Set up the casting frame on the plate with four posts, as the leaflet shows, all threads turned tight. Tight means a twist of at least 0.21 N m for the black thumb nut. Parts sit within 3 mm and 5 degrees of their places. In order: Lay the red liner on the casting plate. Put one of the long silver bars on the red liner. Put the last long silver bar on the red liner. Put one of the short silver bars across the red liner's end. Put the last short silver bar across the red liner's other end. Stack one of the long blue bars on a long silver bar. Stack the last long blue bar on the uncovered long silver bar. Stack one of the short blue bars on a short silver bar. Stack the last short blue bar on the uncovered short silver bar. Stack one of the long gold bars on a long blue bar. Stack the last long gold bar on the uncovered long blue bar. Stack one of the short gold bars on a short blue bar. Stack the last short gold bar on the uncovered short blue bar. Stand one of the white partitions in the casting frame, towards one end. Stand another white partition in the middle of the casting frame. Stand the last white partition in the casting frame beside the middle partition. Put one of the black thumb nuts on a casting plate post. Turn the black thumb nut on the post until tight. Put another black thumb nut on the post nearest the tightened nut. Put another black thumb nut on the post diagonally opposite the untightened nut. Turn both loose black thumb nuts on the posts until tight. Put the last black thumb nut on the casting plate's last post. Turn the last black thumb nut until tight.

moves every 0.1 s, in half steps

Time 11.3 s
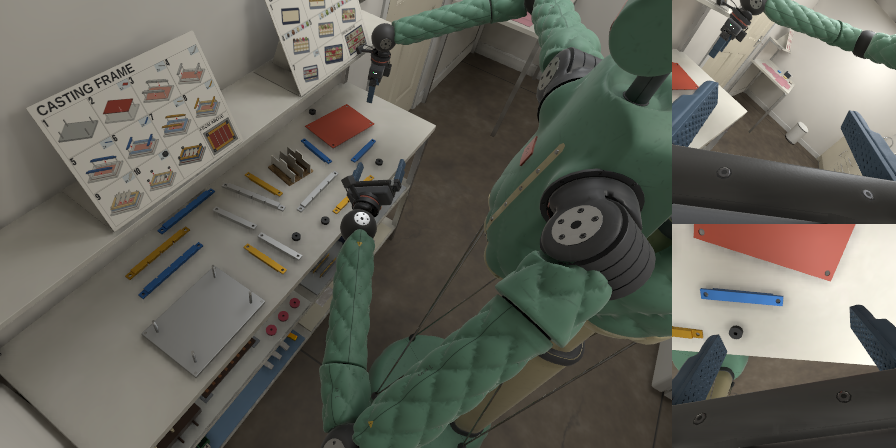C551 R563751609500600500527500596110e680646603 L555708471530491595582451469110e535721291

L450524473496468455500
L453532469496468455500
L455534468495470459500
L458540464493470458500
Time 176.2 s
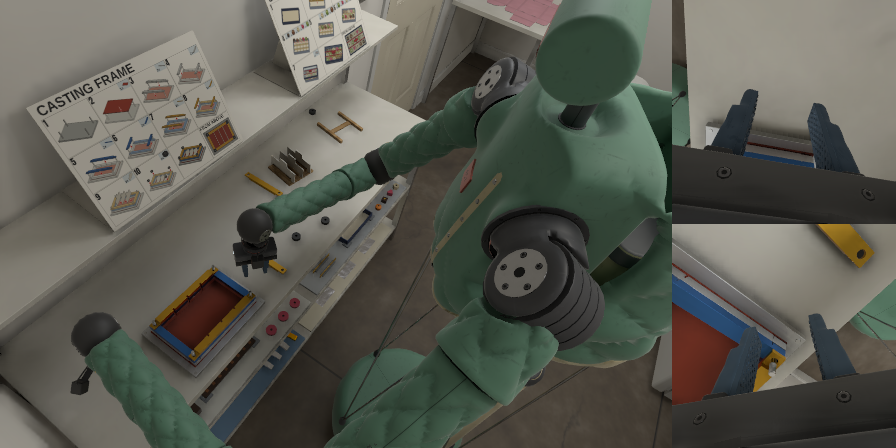C551 R475784429498600501592501539044e566749511 L407778347500600500417500556046e507719268

R543548603500416498500e526440616
R534550585500428498500e521448589
R526544570500442498500e515458566
R517532544498462498500
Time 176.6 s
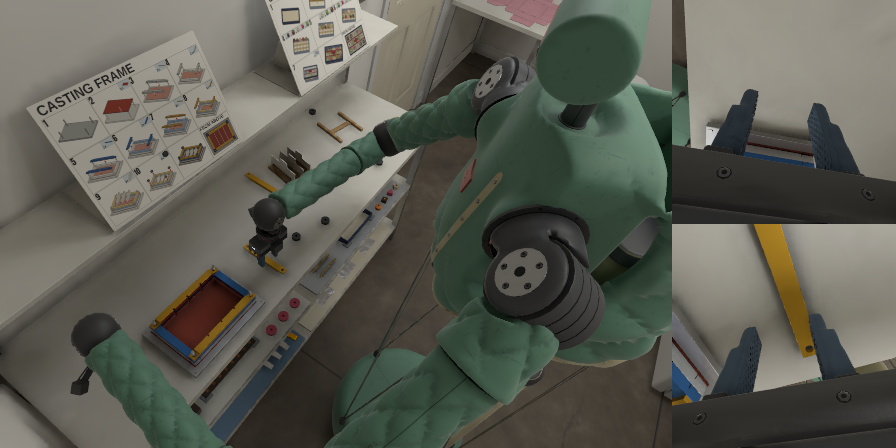C551 R482795446499600501562500578044e573738533 L407778347500600500417500556046e507719268

R509520528500476498503
R506508511500488498500
hold
R502496500
hold
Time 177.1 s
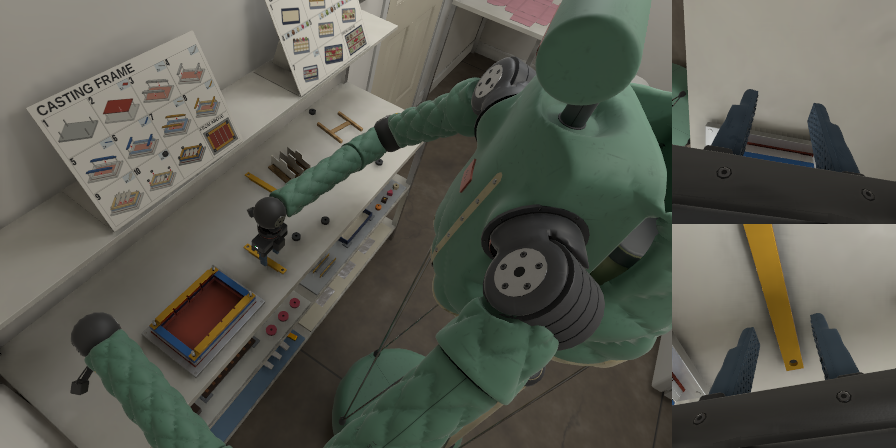C551 R482797448500600500556500583047e574736536 L407778347500600500417500556046e507719268

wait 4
R502498498
hold
hold
hold
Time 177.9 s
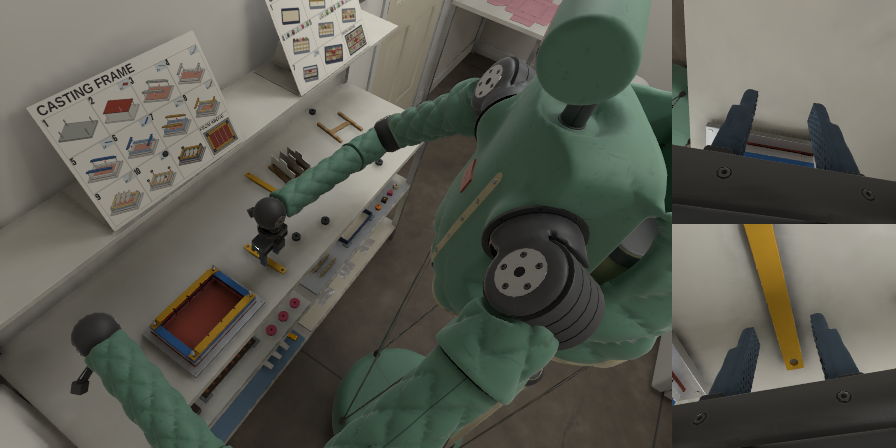C551 R482797448500600500556500583047e574736536 L407778347500600500417500556046e507719268

R502502498500500502495
R504510499500500502491
R504518499
R504524499
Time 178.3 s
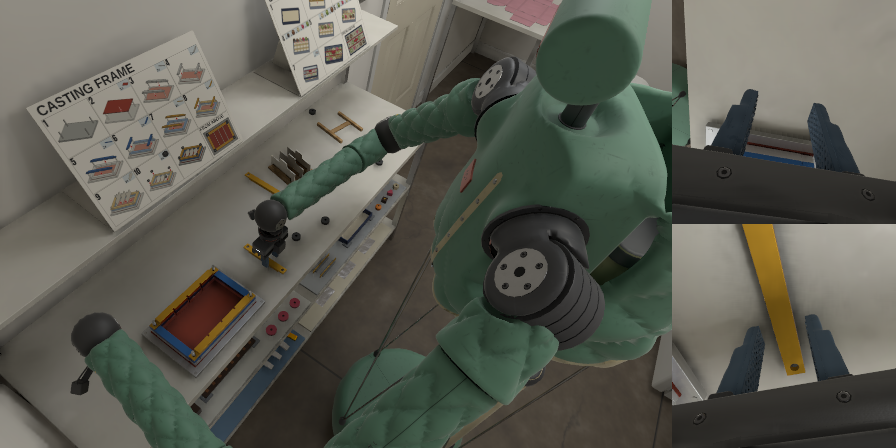C551 R483800448499600500556500583038e574737535 L407778347500600500417500556046e507719268

R502522498
R502514500
R502506500
hold
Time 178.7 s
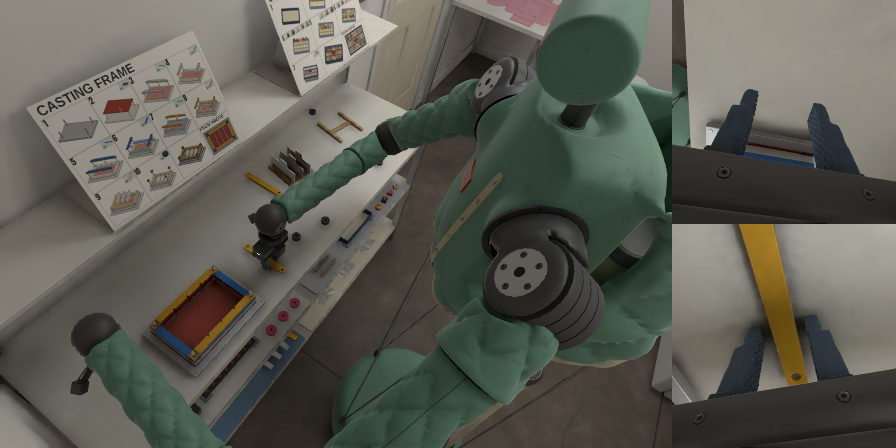C551 R483803447500600500556500583038e575738534 L407778347500600500417500556046e507719268

hold
R502496502500500500462
hold
hold
hold
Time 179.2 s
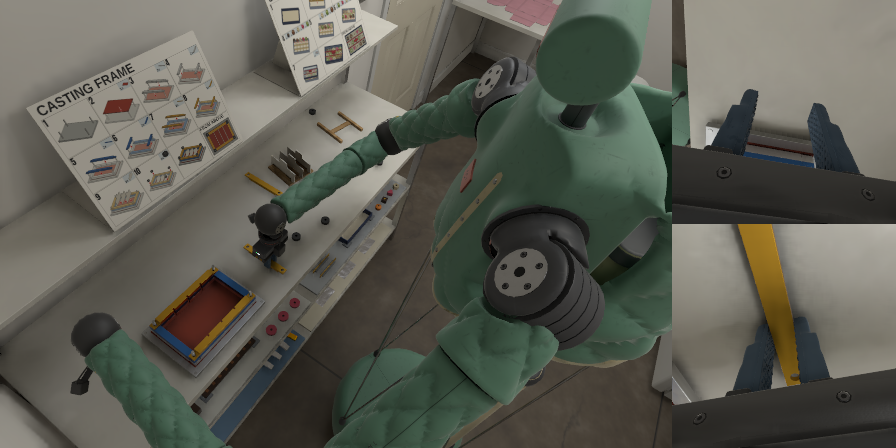C551 R483803448500600500556500583019e575738534 L407778347500600500417500556046e507719268

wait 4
R502494500
R502488500
R499478496
R494470489
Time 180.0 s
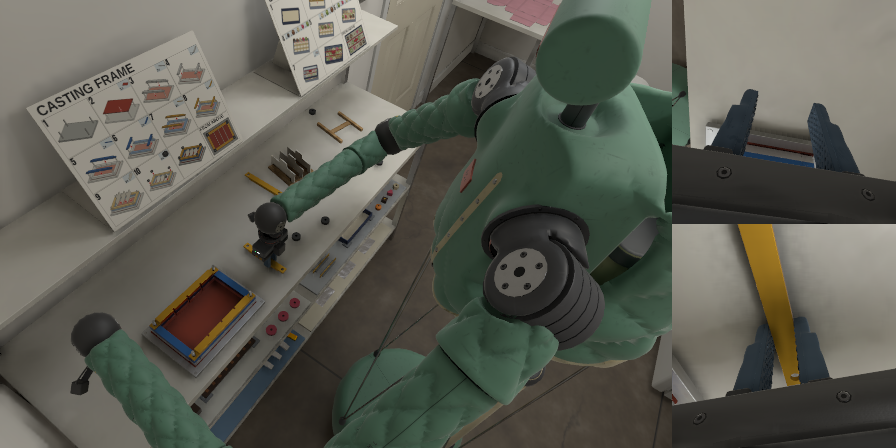C551 R482801447500600500556500583019e574738534 L407778347500600500417500556046e507719268

R486460475
R476452463
R465448447e438504459
R456448436e428506447
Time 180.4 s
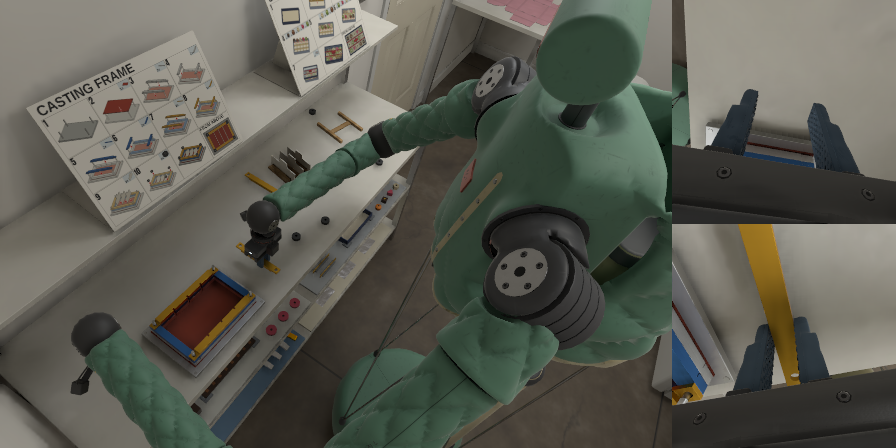C551 R477792439500600500556500583019e566738529 L407778347500600500417500556046e507719268

R450452426502500502500e424508436
R450462424e427508430
R457472434500500500500e436506436
R467480447
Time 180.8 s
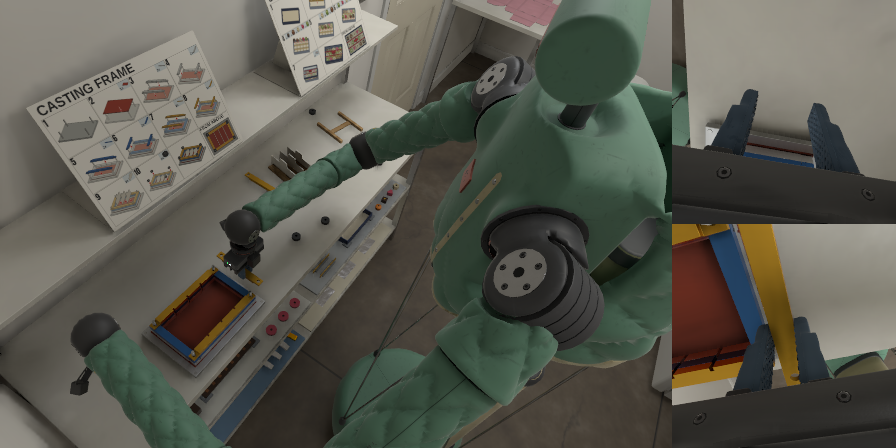C551 R466784424499600501556499583019e552740516 L407778347500600500417500556046e507718268

R480488466
R486492477498498502500
R495496491
hold
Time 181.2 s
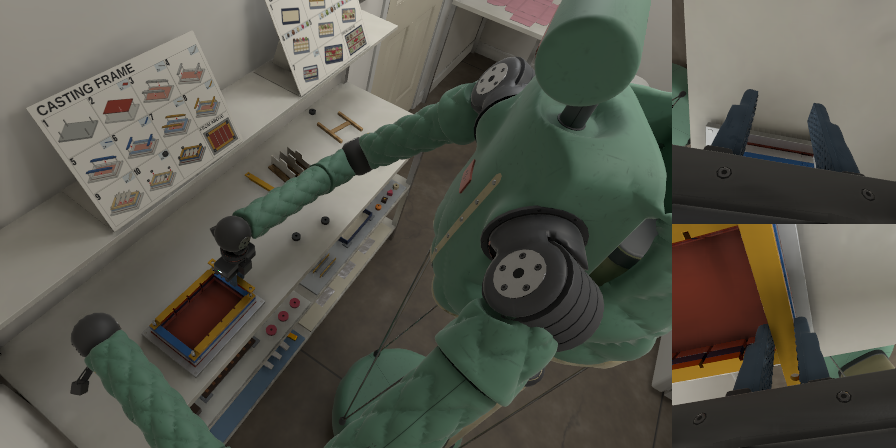C551 R462783418499600500556500583019e548740511 L407778347500600500417500556046e507719268

hold
R502498500
hold
hold
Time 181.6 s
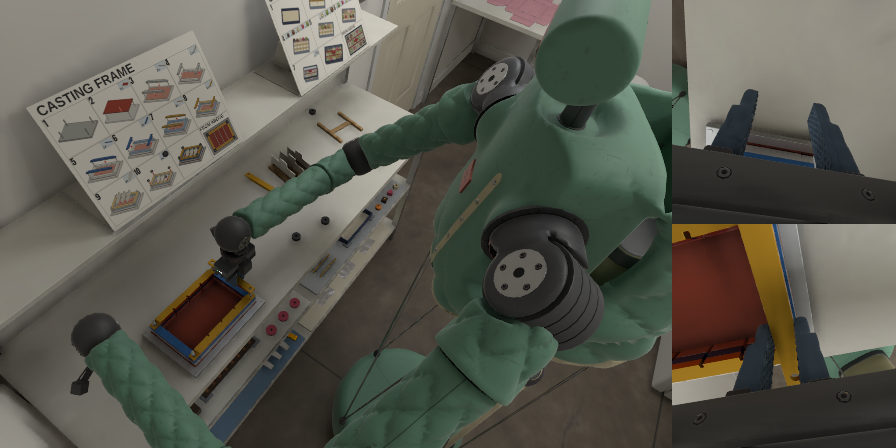C551 R462783418499600500556500583019e548740511 L407778346500600500417500556046e507719268

R502500502500502498500
R501506504
R502512502
R502518502
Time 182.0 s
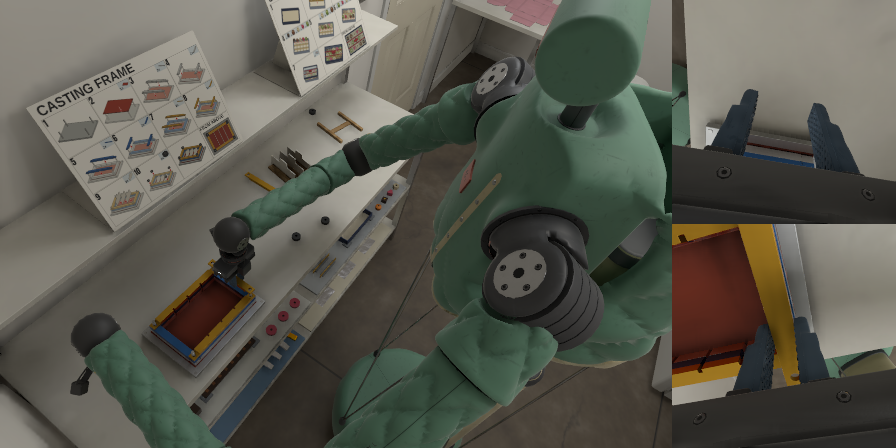C551 R462784418500600500556500583019e548741510 L407778346500600500417500556046e507719268

R502522500
R504522503
R504522503
R502518502
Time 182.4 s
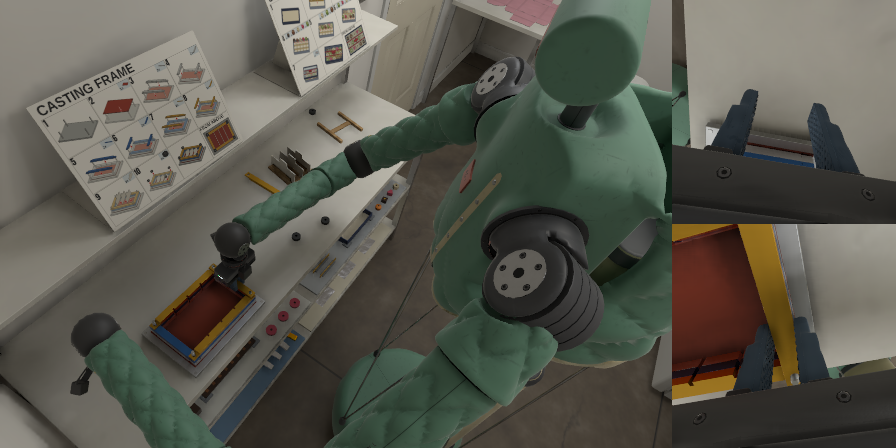C551 R462790418500600500556500583019e550742510 L407778347500600500417500556046e507719268

R502512500
hold
R504506501
hold
hold
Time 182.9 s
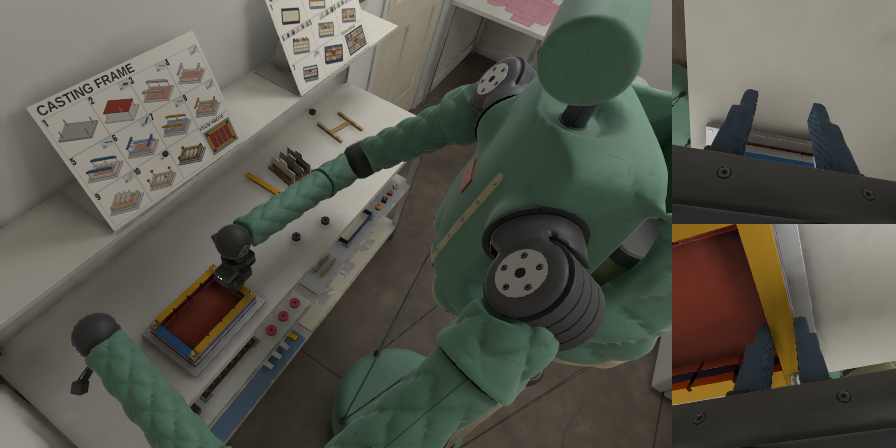C551 R462791418499600501556500583019e550742509 L407778347500600500417500556046e507719268

R506506503
R505506505
hold
R504506503
R502506498
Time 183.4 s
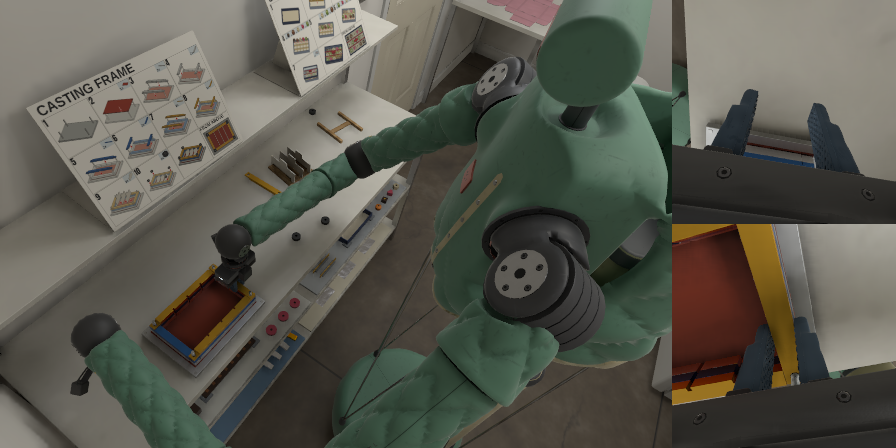C551 R462791418499600501556500583019e550742510 L407778346500600500417500556046e507719268

R500506498
hold
R499502504
R499502506
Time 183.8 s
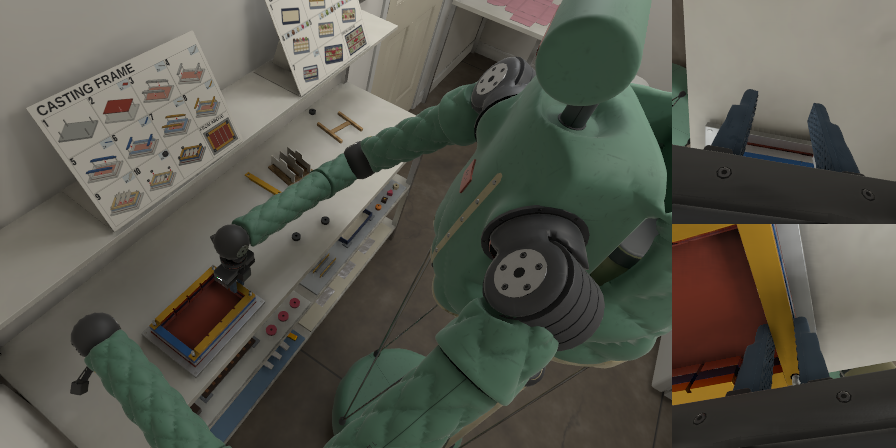C551 R462792418501600500556500583019e550742509 L407778347500600500417500556046e507719268

R501502506
R503502505
R508502501
hold
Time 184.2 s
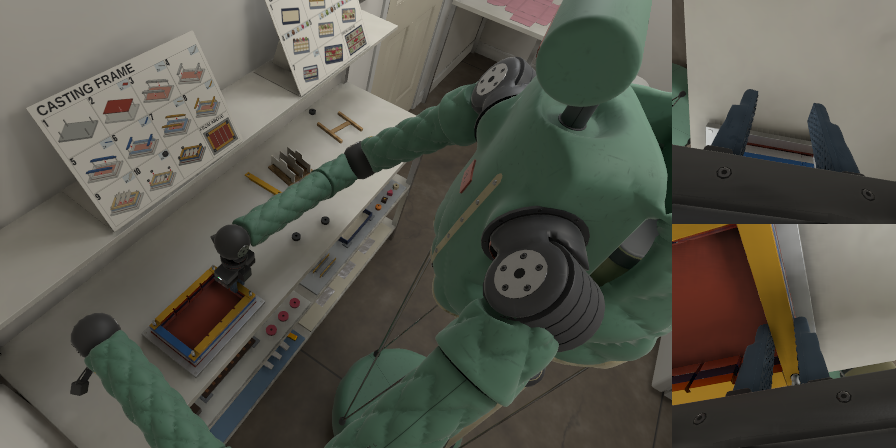C551 R462792418500600500556500583019e550743509 L407778347500600500417500556046e507719268

R508502499
R504502503
hold
R501502504
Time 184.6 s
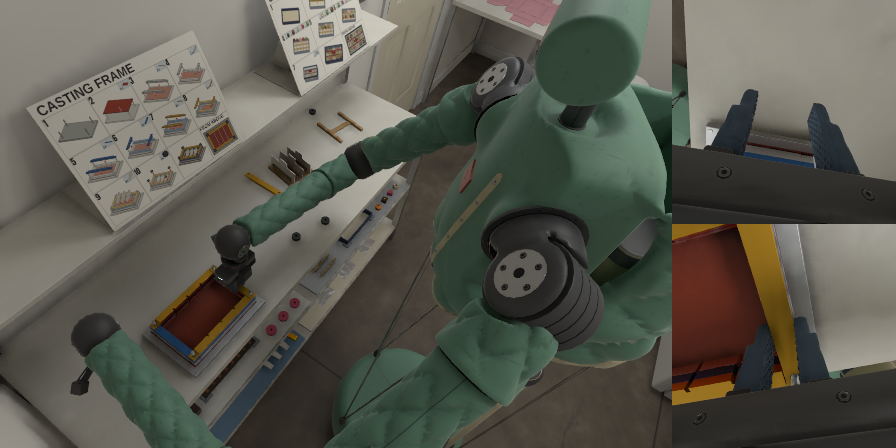C551 R462792418500600500556500583019e550743509 L407778346500600500417500556046e507719268

hold
hold
R502502502500500500510 L497496495500496500500
R502502502500500500507 L491496484500492500500
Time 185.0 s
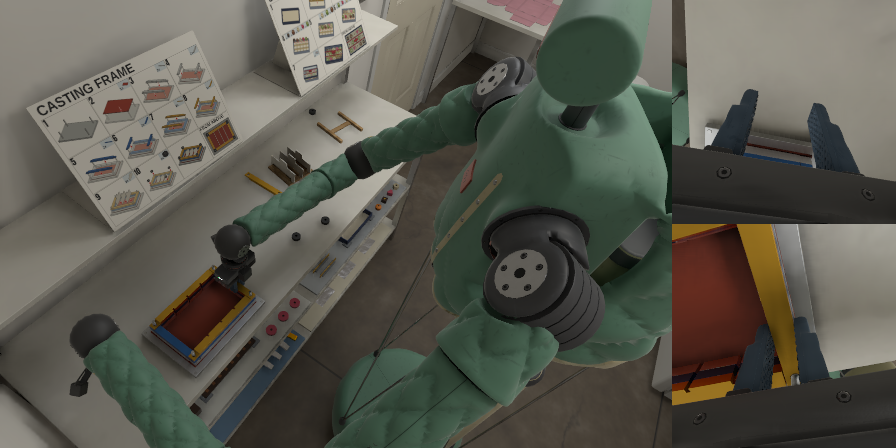C551 R462792418500600500556500583019e550743509 L407778346500600500417500555046e507719268

L481496470500484500500
R504498503 L474496461500478500500
R504484503500500502505 L473496457500476500500
R503474507500500502508e487488506 L475496457500478500500
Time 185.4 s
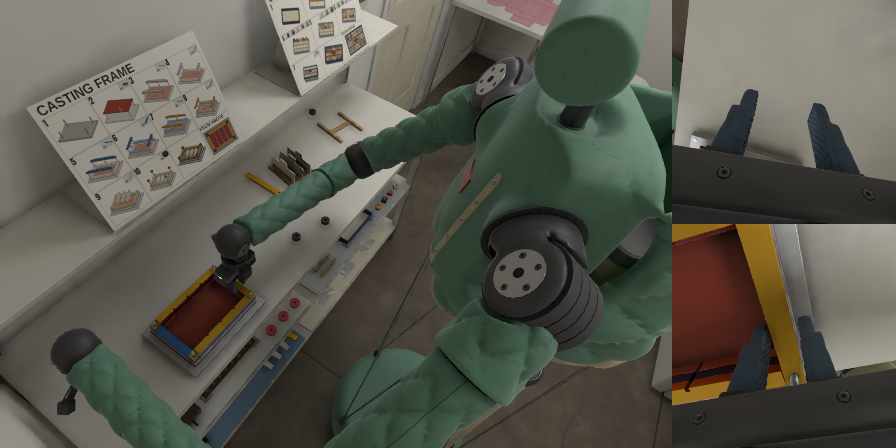C551 R462790418500600500556500583030e550743510 L400778337501600500409501541046e507718267

R506466521 L481496468500482502500
R509462540 L487496480498488502500
R515464564 L495498491
R518470584500500500504 L500496500500498500500
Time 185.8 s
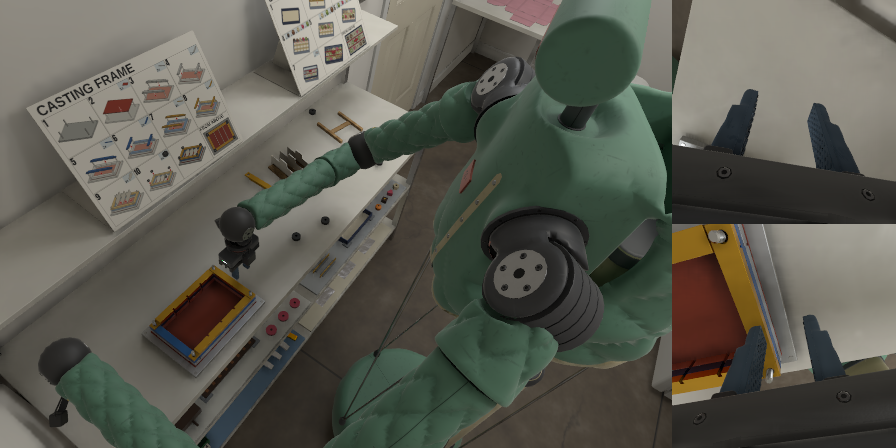C551 R464783429500600500556500583038e552739517 L398778333500600500406501534046e506717267

R522486607
R524500620502500502500e547468579
R525512626e553464580
R522516628502500502504e554462574 L502496500
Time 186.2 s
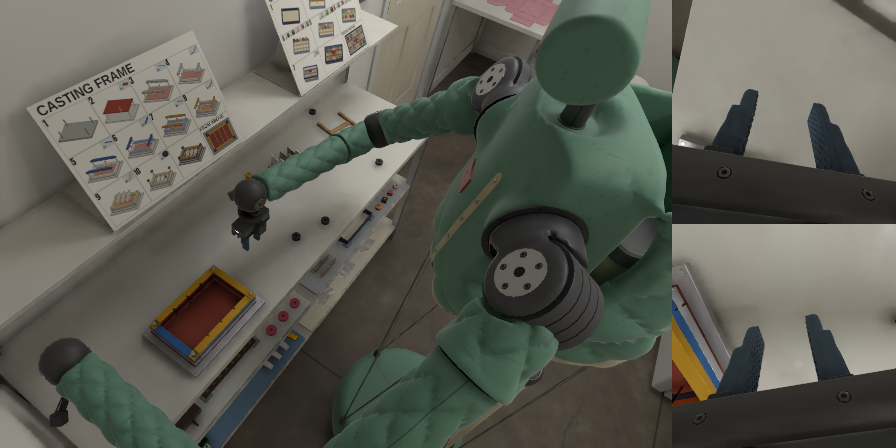C551 R469784455498600501556500583042e564732535 L398778333501600500406501533046e506717267

R523520626e555462568
R522522628
R520522627
R519524625502500500503
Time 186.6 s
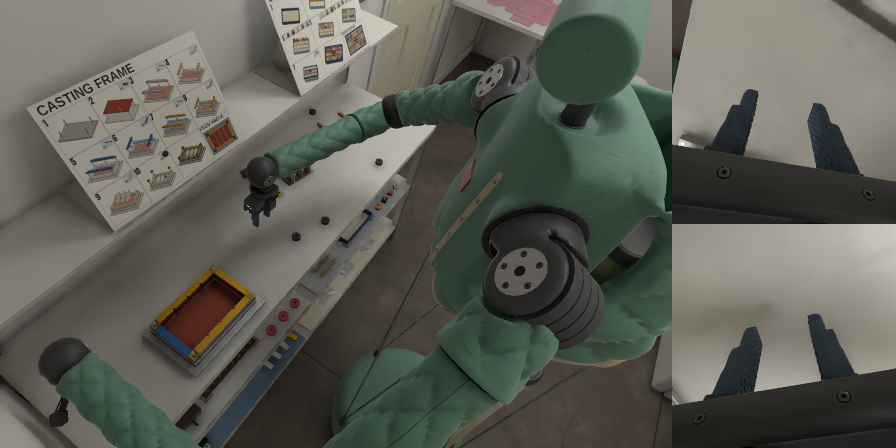C551 R473789479498600501556500583042e578723550 L398778333500600500406501533046e506717267

R516522629
R513522624e535460543
R507518623500500500500e524460537
R503518620498500498500
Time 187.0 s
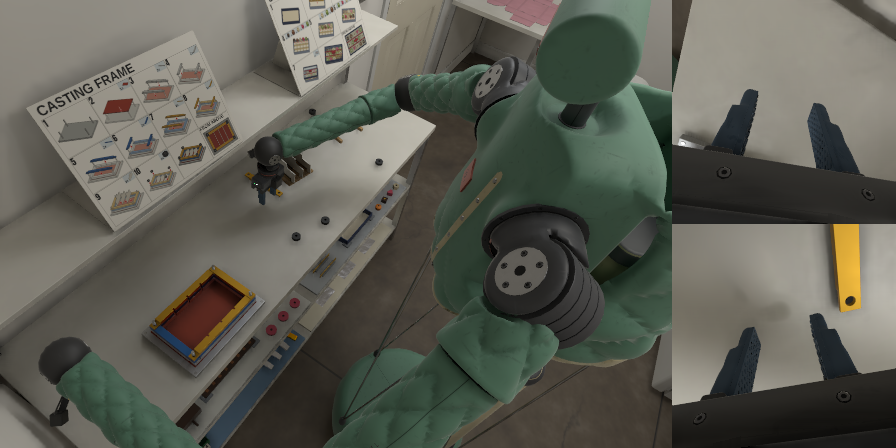C551 R475795510498600501556500583045e588713561 L398778333500600500406501533046e506717267

R501512600
R497508577498502498500
R497502554
R498500532
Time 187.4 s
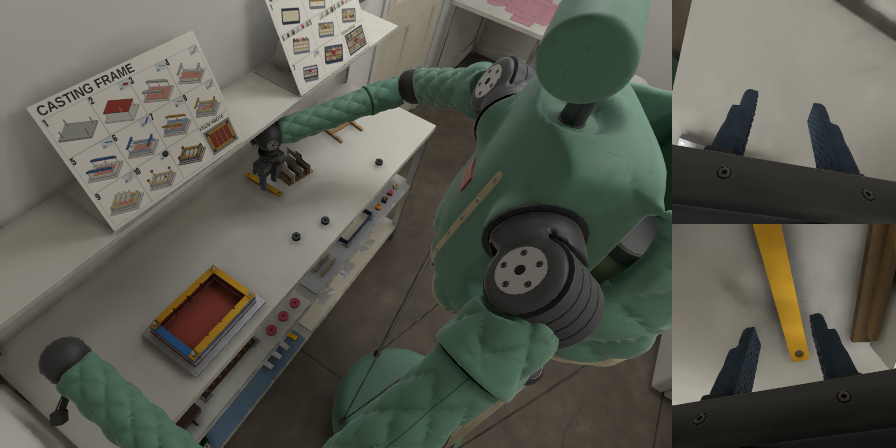C551 R474797525500600500557500582045e591709565 L398778333500600500406501533046e506717267

R500498514
R502496502500500500500
hold
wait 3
R501496496
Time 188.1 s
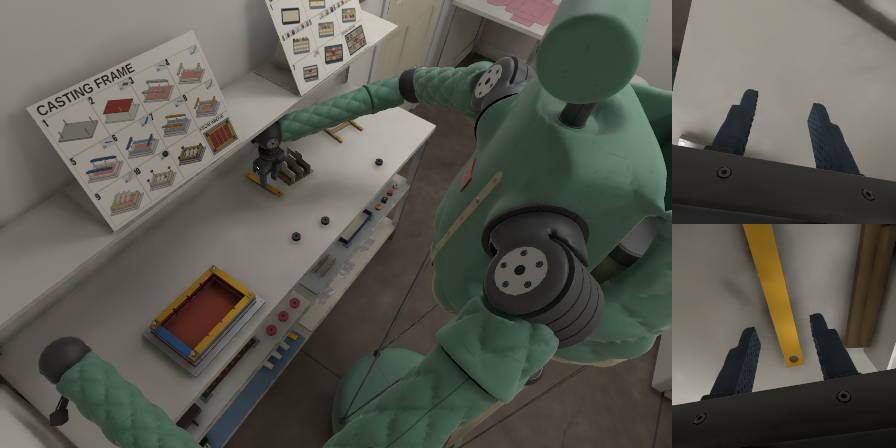C551 R474797527500600500557500582045e591708565 L398778333500600500406501533046e506717267

hold
hold
R503496496
hold
hold
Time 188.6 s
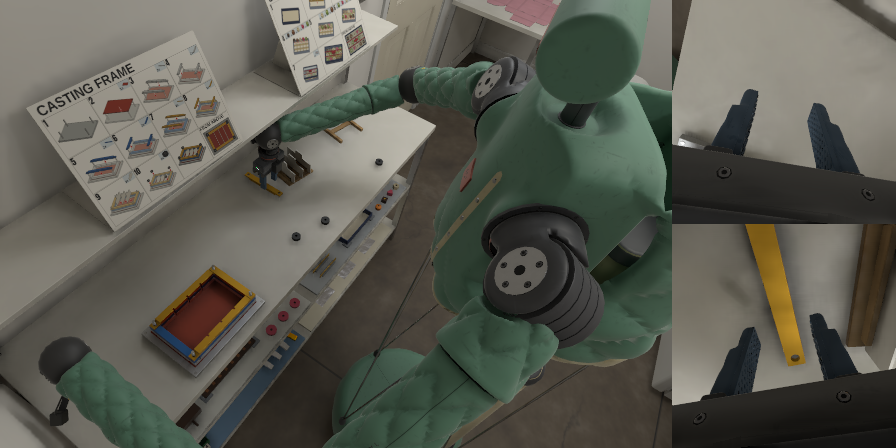C551 R474797526500600500557500582045e591708565 L398778333500600500406501533046e506717267

R500502500500498500496
R500510500500498500493
R500518500
R502524500
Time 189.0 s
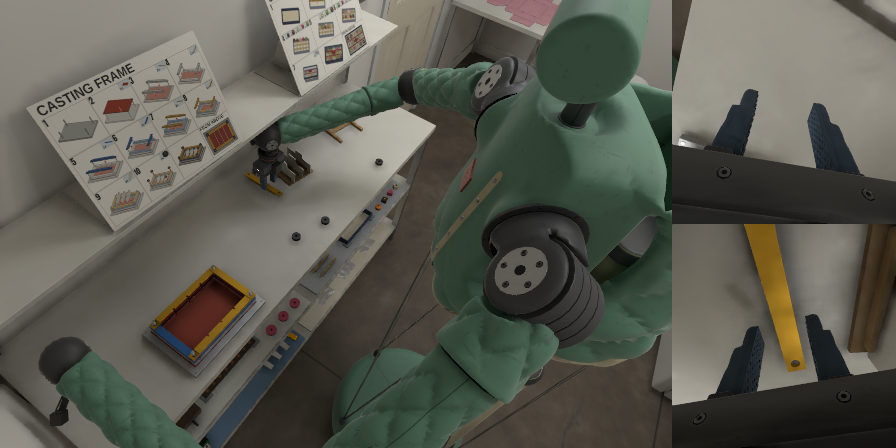C551 R474799527500600500556500583038e591710564 L398778333500600500406501533046e506717267

R502520500
R500512498
R500504498
hold
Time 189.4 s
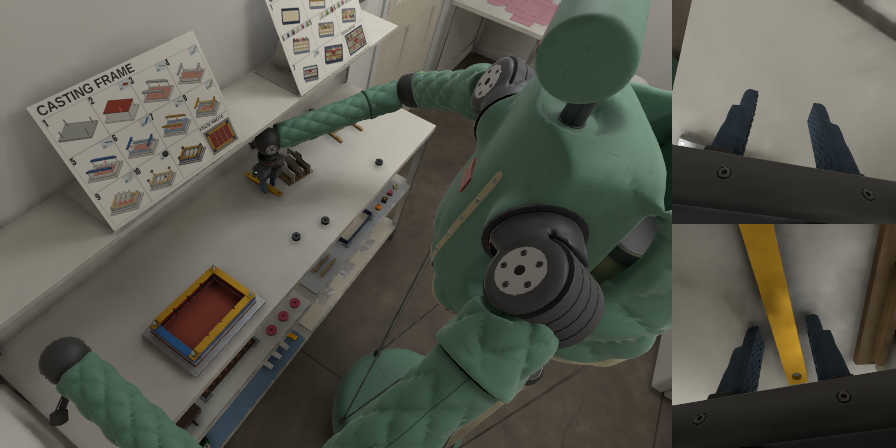C551 R474803527500600500556500583038e590711563 L398778333500600500406501533046e506717267

hold
R502496498500500500462
hold
hold
hold
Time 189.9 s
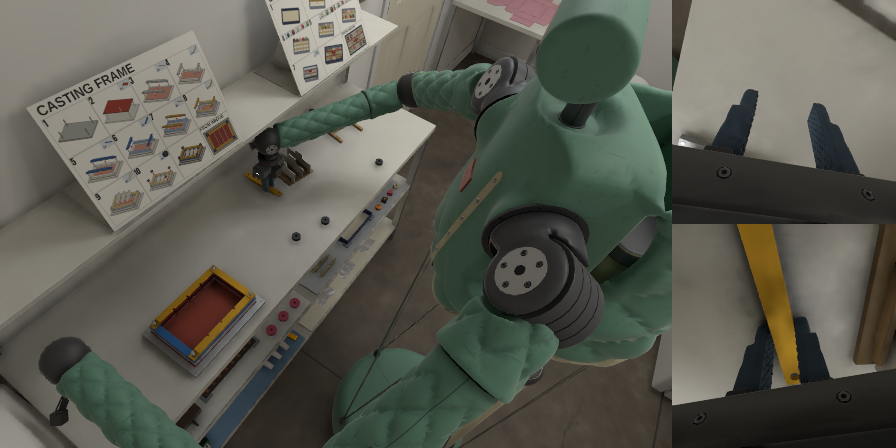C551 R474803527500600500556500583019e590711563 L398778333500600500406501533046e506717267

hold
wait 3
R502492500
R502486498
R504478487500494500500
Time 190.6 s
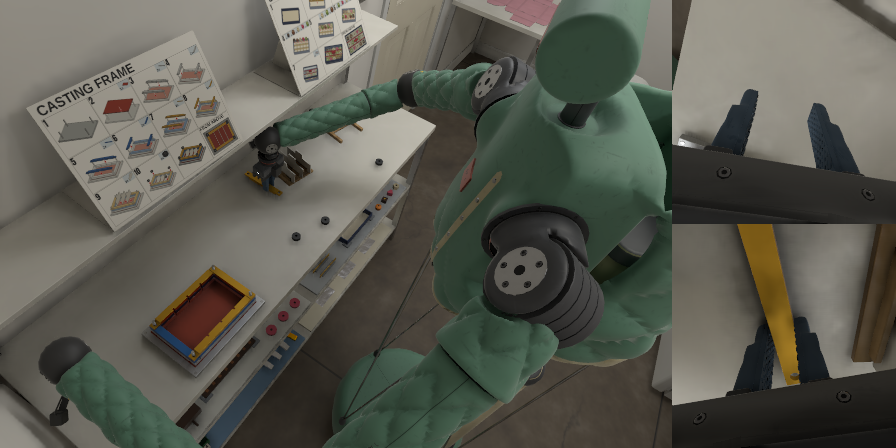C551 R474802527500600500556500583019e591711563 L398778333500600500406501533046e506717267

R507474473502488500500
R509470451502478500500
R511466427500466500500
R509468404500454502500
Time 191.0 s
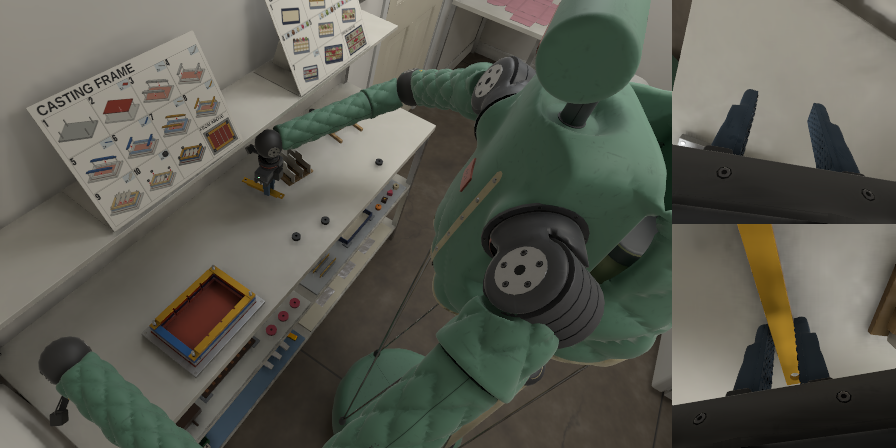C551 R475796515500600500538500593019e589710564 L398778333500600500406501533046e506717267

R503472387502442502500e455514480
R491470377502432502500e438518473
R479466377500428500500e427522465
R472466379500428500500e418522457
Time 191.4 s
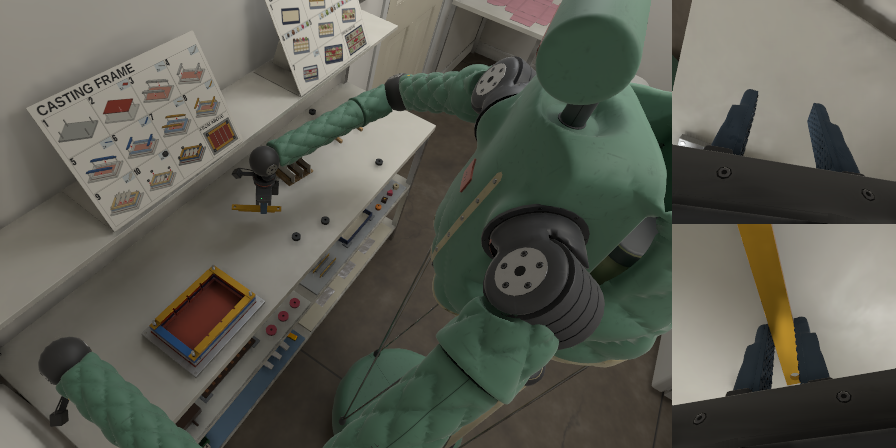C551 R473790489498600500487499599019e579713559 L398778333501600500406501533046e506717267

R464464382500426502500
R456462379500422502500
R453464384500424500500
R451468384500426500500
